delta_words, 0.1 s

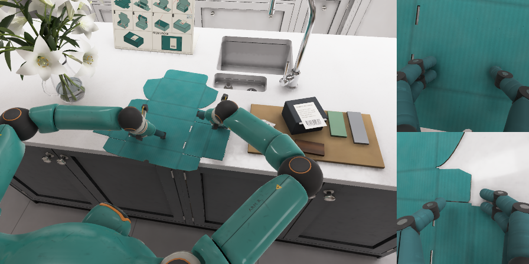R 12 790 653, -19 82 55, 93 33 -16, 51, tips 0 -34 146, 12 33 147, -12 35 148. L -222 803 599, 3 91 42, 98 5 -19, 80, tips 0 49 145, 12 -47 147, -12 -49 147. Base. Camera 824, -4 80 60, 100 5 0

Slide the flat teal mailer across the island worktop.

R left 4 down 3 near 21 tipaway 0 open 1t500500500i500500500m500501500 L left 5 down 5 near 23 ccw 1 close 1t500499500i500500500m500502500
